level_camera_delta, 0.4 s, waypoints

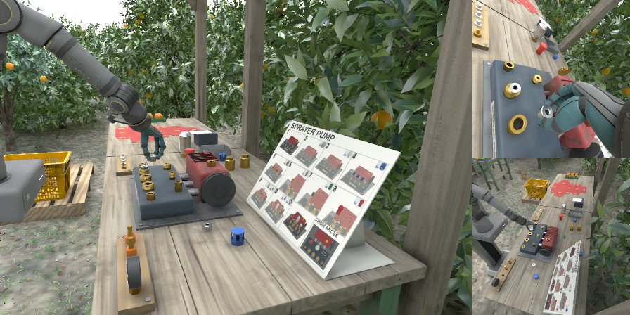R -258 269 960, 0 100 0, 54 0 84, 20, tips 13 23 104, 20 55 106, 5 54 105. Base. Camera 412, 1 27 96, 100 -3 0

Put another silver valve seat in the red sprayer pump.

R485523493500489501485t501509498i499495499m500496499
